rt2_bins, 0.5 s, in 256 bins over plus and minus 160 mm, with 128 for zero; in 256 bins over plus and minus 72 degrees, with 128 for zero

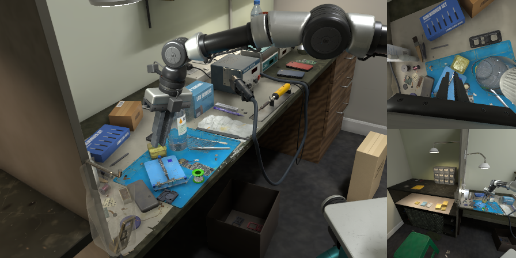R 755 -266 79, 31 0 -95, -82 -50 -27, 14. Camera 705 609 633, -5 -86 -51, -99 11 -7

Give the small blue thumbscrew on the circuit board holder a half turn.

0 126 132 116 128 128 128 226
